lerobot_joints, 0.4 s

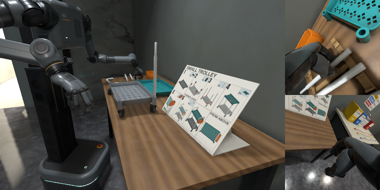R joints -43 67 10 130 30 -48 50, 396 -449 174, -1 0 -100, 97 -26 -1, 50, tips 17 13 123, 27 80 125, 6 80 125, -13 40 66. L joints -8 25 18 88 15 -66 -1, 388 585 22, -31 12 -94, -90 -36 25, 16, tips 17 -30 124, 25 -61 125, 6 -64 125, -13 -40 66. Torso joints 695. Base. Camera 707 -908 413, -17 92 -35, 98 18 0
{"right_j1.pos": -42.8, "right_j2.pos": 66.8, "right_j3.pos": 9.7, "right_j4.pos": 129.6, "right_j5.pos": 30.5, "right_j6.pos": -48.1, "right_j7.pos": 49.5, "right_grip.pos": 52, "right_thumb_x.pos": 16.5, "right_thumb_y.pos": 13.3, "right_thumb_z.pos": 123.4, "right_index_x.pos": 26.5, "right_index_y.pos": 79.6, "right_index_z.pos": 124.9, "right_middle_x.pos": 5.6, "right_middle_y.pos": 80.2, "right_middle_z.pos": 124.6, "right_ring_x.pos": -13.1, "right_ring_y.pos": 40.2, "right_ring_z.pos": 66.3, "left_j1.pos": -8.5, "left_j2.pos": 25.5, "left_j3.pos": 18.1, "left_j4.pos": 87.8, "left_j5.pos": 14.7, "left_j6.pos": -65.6, "left_j7.pos": -0.8, "left_grip.pos": 17, "left_thumb_x.pos": 16.7, "left_thumb_y.pos": -30.2, "left_thumb_z.pos": 123.8, "left_index_x.pos": 24.8, "left_index_y.pos": -61.4, "left_index_z.pos": 125.0, "left_middle_x.pos": 5.6, "left_middle_y.pos": -63.8, "left_middle_z.pos": 124.7, "left_ring_x.pos": -13.1, "left_ring_y.pos": -40.1, "left_ring_z.pos": 66.3, "t1.pos": 695.4, "forward.pos": 0.0, "left.pos": 0.0, "turn_left.pos": 0.0}

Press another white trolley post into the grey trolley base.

{"right_j1.pos": -42.8, "right_j2.pos": 66.8, "right_j3.pos": 9.7, "right_j4.pos": 129.6, "right_j5.pos": 30.5, "right_j6.pos": -48.1, "right_j7.pos": 49.5, "right_grip.pos": 52, "right_thumb_x.pos": 16.5, "right_thumb_y.pos": 12.9, "right_thumb_z.pos": 123.4, "right_index_x.pos": 26.4, "right_index_y.pos": 79.6, "right_index_z.pos": 124.9, "right_middle_x.pos": 5.6, "right_middle_y.pos": 80.1, "right_middle_z.pos": 125.0, "right_ring_x.pos": -13.4, "right_ring_y.pos": 40.8, "right_ring_z.pos": 65.6, "left_j1.pos": -8.4, "left_j2.pos": 25.5, "left_j3.pos": 18.1, "left_j4.pos": 87.7, "left_j5.pos": 14.7, "left_j6.pos": -65.6, "left_j7.pos": -0.7, "left_grip.pos": 0, "left_thumb_x.pos": 17.6, "left_thumb_y.pos": -45.6, "left_thumb_z.pos": 119.2, "left_index_x.pos": 23.6, "left_index_y.pos": -52.1, "left_index_z.pos": 122.5, "left_middle_x.pos": 5.6, "left_middle_y.pos": -55.5, "left_middle_z.pos": 122.1, "left_ring_x.pos": -13.4, "left_ring_y.pos": -40.8, "left_ring_z.pos": 65.6, "t1.pos": 695.4, "forward.pos": 0.0, "left.pos": 0.0, "turn_left.pos": 0.0}
